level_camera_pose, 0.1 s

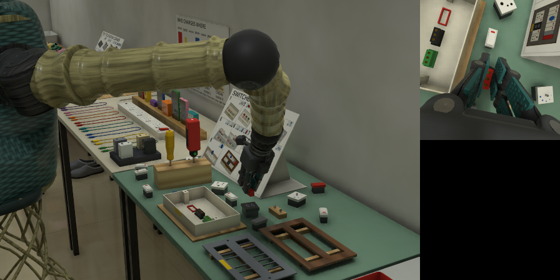R 100 684 1592, -21 88 43, 88 -2 47, 13. Base. Camera 789, -1 32 95, 100 2 0
R525671648479588543588498547013 B500500500

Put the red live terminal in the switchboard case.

R509672652478588543589499546007
